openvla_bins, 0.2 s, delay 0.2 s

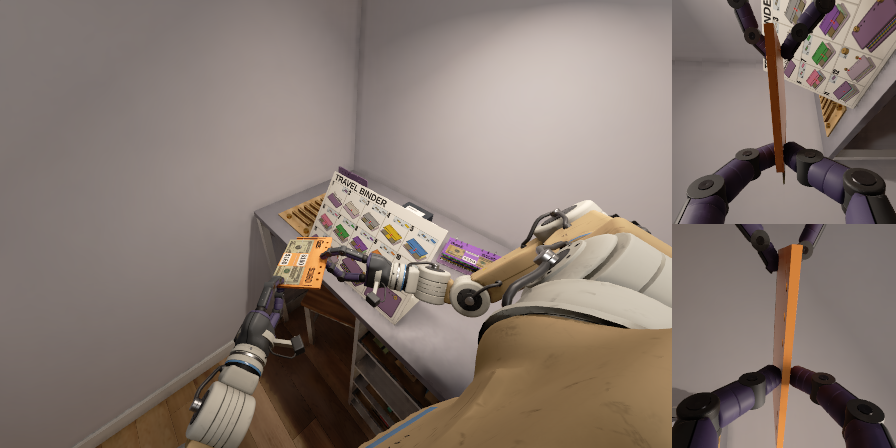R -22 84 586, -96 -19 23, 2 -81 -58, 3, tips 0 -10 145, 0 10 147. L -118 130 535, 16 -57 81, 6 82 56, 0, tips 0 5 144, 0 -7 145. Base. Head -40 39. Camera 669, 0 -77 -63

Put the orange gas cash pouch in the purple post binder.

128 128 128 128 128 128 54 128 126 128 128 128 128 128 128 128 128 128 128 1 128 128 128 128 128 128 128 128 128 128 128
